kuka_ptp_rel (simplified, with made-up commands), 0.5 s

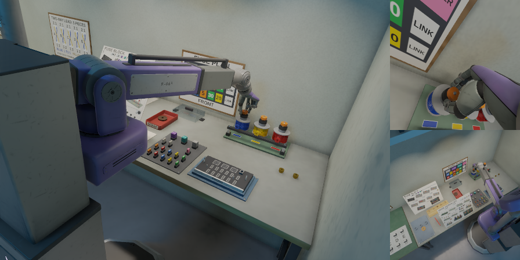R joints 18 83 164 0 -47 -2, 765 -219 128, -2 -1 -100, 96 -29 -1, 35, tips 20 24 122, 24 74 123, 6 74 123, -9 31 78, -18 32 70. Torso joints 689. Base. Camera -396 -541 656, 77 40 -49, 50 -86 10

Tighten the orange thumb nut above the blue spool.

PTP_REL {A1 1.12, A2 0.03, A3 3.4, A4 6.11, A5 -0.80, A6 -9.63}
GRIP(37.8)
SET_thumb({thumb_x -0.8, thumb_y -1.1, thumb_z 0.5})
